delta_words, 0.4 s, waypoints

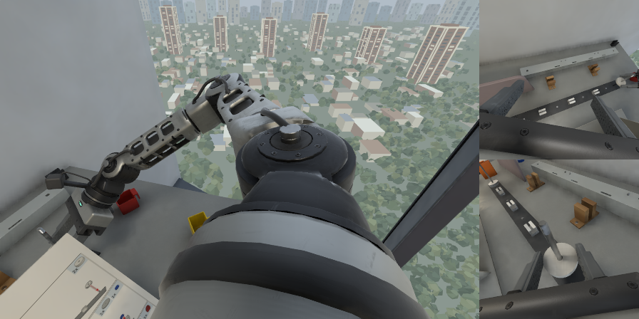R -386 420 230, -58 58 -58, -71 0 71, 53. L -482 125 -215, -51 70 51, 71 0 71, 110. Base. Head -75 38. Camera 1251, 0 62 79, 100 0 0

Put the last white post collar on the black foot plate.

R right 1 down 45 tipaway 0 close 6 L right 0 B500500500
